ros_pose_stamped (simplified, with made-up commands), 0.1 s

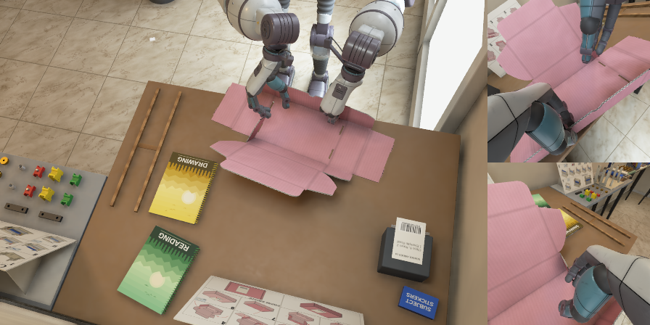R 716 70 909, 14 44 -89, 43 -83 -35, 40, tips 22 28 153, 29 88 155, 6 88 155. L 647 237 849, -25 3 -97, -94 24 25, 0, tips 23 -40 152, 31 -59 152, 6 -59 151. Base. Camera 1433 285 2087, -39 -20 -90, -28 96 -8
right_pose: {position: {x: 0.7160, y: 0.0701, z: 0.9091}, orientation: {x: -0.950, y: -0.203, z: -0.119, w: 0.208}}
right_gripper: {position: 0.0399}
right_thumb: {thumb_x: 0.0216, thumb_y: 0.0279, thumb_z: 0.1531}
right_index: {index_x: 0.0294, index_y: 0.0880, index_z: 0.1548}
right_middle: {middle_x: 0.0059, middle_y: 0.0883, middle_z: 0.1548}
left_pose: {position: {x: 0.6465, y: 0.2367, z: 0.8490}, orientation: {x: 0.608, y: -0.783, z: -0.090, w: 0.092}}
left_gripper: {position: 0.0000}
left_thumb: {thumb_x: 0.0232, thumb_y: -0.0404, thumb_z: 0.1524}
left_index: {index_x: 0.0311, index_y: -0.0589, index_z: 0.1520}
left_middle: {middle_x: 0.0064, middle_y: -0.0588, middle_z: 0.1506}
base: {forward: 0.0000, left: 0.0000, turn_left: 0.000}

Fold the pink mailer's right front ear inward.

right_pose: {position: {x: 0.6790, y: 0.0461, z: 0.9196}, orientation: {x: -0.962, y: -0.166, z: -0.136, w: 0.171}}
right_thumb: {thumb_x: 0.0218, thumb_y: 0.0280, thumb_z: 0.1532}
right_index: {index_x: 0.0293, index_y: 0.0880, index_z: 0.1547}
right_middle: {middle_x: 0.0059, middle_y: 0.0882, middle_z: 0.1549}
left_pose: {position: {x: 0.6440, y: 0.2361, z: 0.8381}, orientation: {x: 0.605, y: -0.785, z: -0.093, w: 0.095}}
left_thumb: {thumb_x: 0.0243, thumb_y: -0.0642, thumb_z: 0.1442}
left_index: {index_x: 0.0292, index_y: -0.0480, index_z: 0.1469}
left_middle: {middle_x: 0.0060, middle_y: -0.0591, middle_z: 0.1505}
base: {forward: 0.0001, left: 0.0001, turn_left: 0.000}
